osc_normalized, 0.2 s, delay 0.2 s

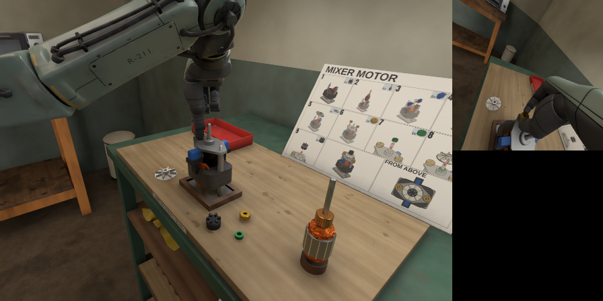R 620 157 158, 0 0 -100, 14 99 0, 6, tips 20 38 149, 21 73 150, 9 54 76, -13 51 68. Camera 524 -346 350, 27 86 -43, 96 -29 2

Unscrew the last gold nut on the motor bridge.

[0.002, 0.000, 0.004, 0.000, -0.001, -0.389, 0.84, 0.001, -0.019, 0.002, 0.001, 0.016, 0.001, 0.000, 0.000, 0.000, 0.000, 0.000, 0.000]
